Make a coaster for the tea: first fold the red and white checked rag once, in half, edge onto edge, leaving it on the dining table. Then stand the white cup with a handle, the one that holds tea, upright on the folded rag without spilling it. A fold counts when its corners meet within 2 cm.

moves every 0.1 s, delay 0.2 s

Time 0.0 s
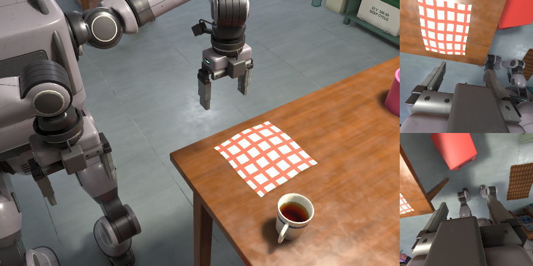C545 R447627348501600500414501449094e379583326 L514630413500600500414500448094e502587484

hold
L507501501
L519504502
L532512503500499500500
L540522504500498500489
L542533504500498500500
L540542504500498500488
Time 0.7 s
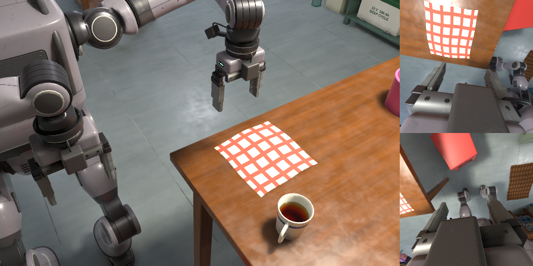C545 R447627348501600500414501449094e379583325 L525635415500600500415500447083e503590483

L535550503500498500500
L528554502500498500497
L520555502
L514554501500499499500
L508547501
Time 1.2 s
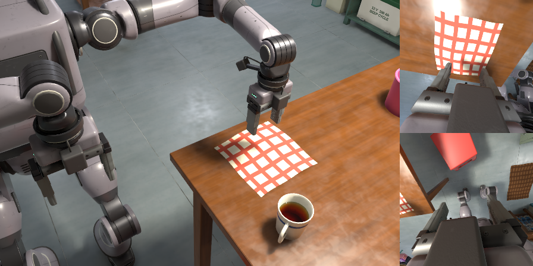C545 R447627348501600500414501449094e379583325 L542660417499600500417499445068e506602479

L503536500
L501520500
L500508500
hold
L500500500
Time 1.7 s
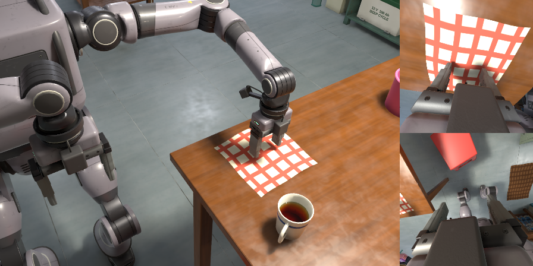C545 R447627348501600500414501449094e379583325 L544676417500600500417500444068e507609477

hold
L499501499
L498502497
L497502495
L497503495500501500500
L498504497
L499506499
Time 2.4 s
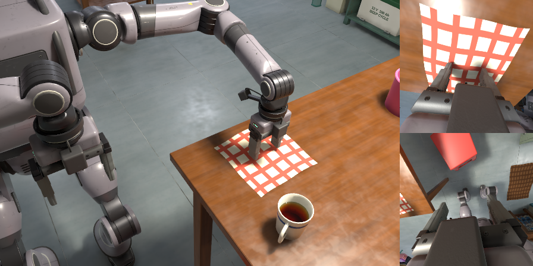C545 R447627348501600500414501449094e379583326 L543677416500600500417500444068e507610477

L500506500
L500506500
L500506501
L500506501
L500500500
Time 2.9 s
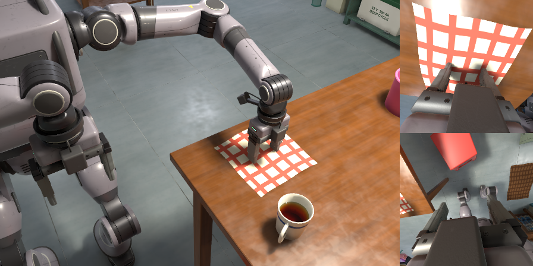C545 R447627348501600500414501449094e379583326 L543680415500600500417500445068e507612476

hold
hold
hold
hold
hold
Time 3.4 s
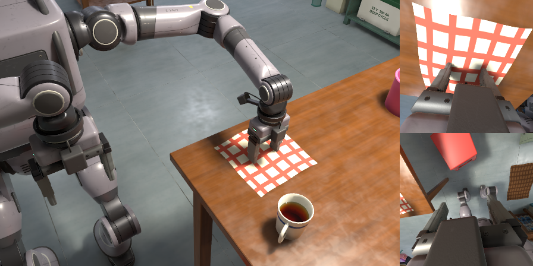C545 R447627348501600500414501449094e379583325 L543680415500600500417500445068e507613476

L500503500
L500505500
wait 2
L500505501500500501490
L499505501500500501490
L499505502500500500490
hold
L498505502500500501490
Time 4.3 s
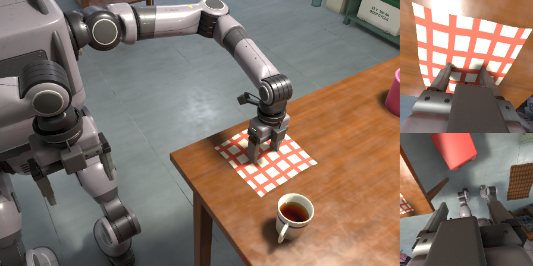C545 R447627348501600500414501449094e379583325 L543680415501600500417500445059e507612477

L498505502501500501490
L498505503501500501490
L498505503501500501490
L499505502500500501490
L499505502500500500490
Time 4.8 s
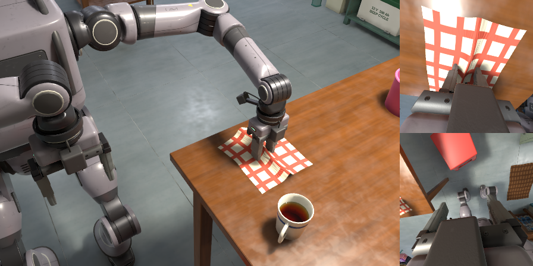C545 R447627348501600500414501449094e379583325 L543680416500600500417500445039e507611477

L499505501500500500490
L499505501501500501490
L499505501501500501492
hold
hold
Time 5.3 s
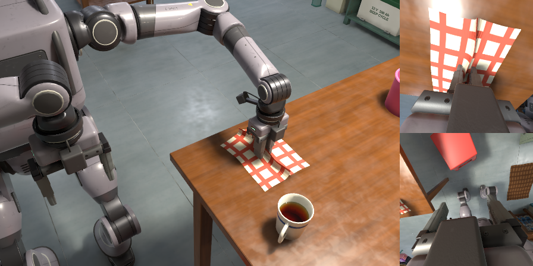C545 R447627348501600500414501449094e379583325 L543680416500600500417500445013e507611477

L499505501500500501494
L499504501500500501494
hold
L499503500
hold
hold
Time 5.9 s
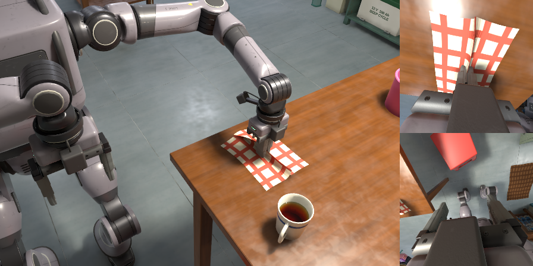C545 R447627348501600500414501449094e379583326 L543680416500600500417500444005e507611477

L497483499
L494464498
L492453495500500500495
L486458491501500499500
L475475483503500496500
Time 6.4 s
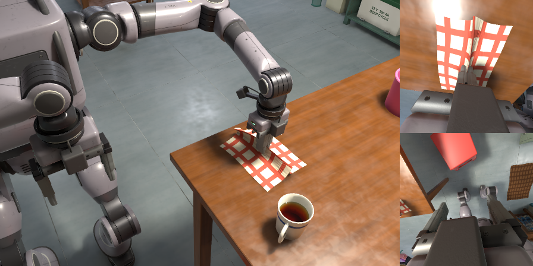C545 R447627348501600500414501449094e379583326 L541670415500600500417500445003e507605478

L464491477506500492500
L459506474510500487500
L461514475512500483500e504550461
L470517479511500482500e503535462
L479518485510500484500e502522467
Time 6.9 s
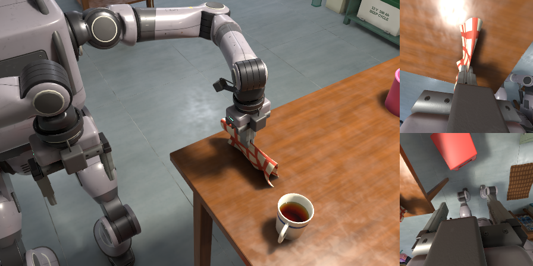C545 R447627348501600500414501449094e379583326 L525663405514598511418518445003e509622468

L483519488509500486500e503510469
L485520490509501486500e505499469
L487520492509501486500e507489467
L492517496508500489524e505491473
L497508499504500494500e502495486
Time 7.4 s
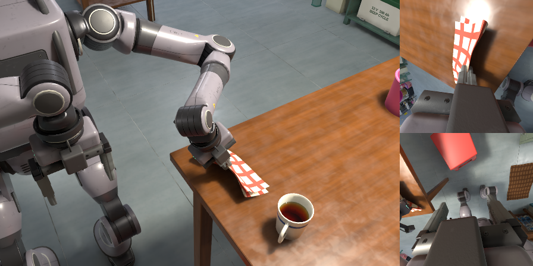C545 R447627348501600500414501449094e379583325 L515672398539588526427547451003e510627454

L499503501
hold
hold
hold
L498497499e501496497
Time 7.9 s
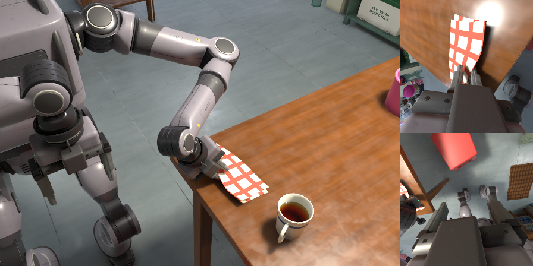C545 R447627348501600500414501449094e379583326 L513676397548582532432558455027e511624447

L494491496e504487493
L490483493e505479486
L487475491e506470483
L490468494498500504514e505466492
L497463498494500510500e505465514
